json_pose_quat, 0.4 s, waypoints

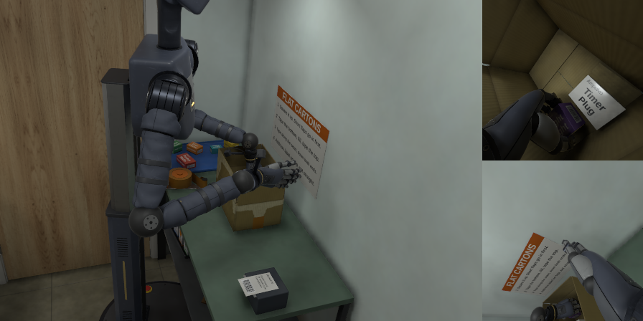R 410 -48 383, 3 100 -4, 95 -4 -32, 30, tips 56 104 74, 27 143 97, 4 154 102, -18 145 98, -40 125 83. L 378 291 55, 7 47 -88, -26 86 44, 56, tips 16 -14 124, 21 -86 126, 4 -84 125, -13 -82 122, -28 -82 109. Base. Camera 224 -1395 1153, 5 87 -50, 100 -1 8
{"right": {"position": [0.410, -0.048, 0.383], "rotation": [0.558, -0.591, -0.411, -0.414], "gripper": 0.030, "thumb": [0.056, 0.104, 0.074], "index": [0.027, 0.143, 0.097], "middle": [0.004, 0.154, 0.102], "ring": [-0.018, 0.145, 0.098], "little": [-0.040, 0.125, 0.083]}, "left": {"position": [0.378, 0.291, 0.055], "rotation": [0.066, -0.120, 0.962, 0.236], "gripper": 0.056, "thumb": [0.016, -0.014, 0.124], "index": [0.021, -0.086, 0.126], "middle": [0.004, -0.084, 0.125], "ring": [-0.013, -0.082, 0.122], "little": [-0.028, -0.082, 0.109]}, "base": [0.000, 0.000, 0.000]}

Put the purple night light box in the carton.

{"right": {"thumb": [0.057, 0.104, 0.074]}, "left": {"position": [0.377, 0.291, 0.043], "rotation": [0.067, -0.119, 0.962, 0.236], "gripper": 0.041, "thumb": [0.016, -0.027, 0.123], "index": [0.021, -0.077, 0.125], "middle": [0.004, -0.079, 0.124], "ring": [-0.013, -0.079, 0.122], "little": [-0.028, -0.083, 0.109]}}
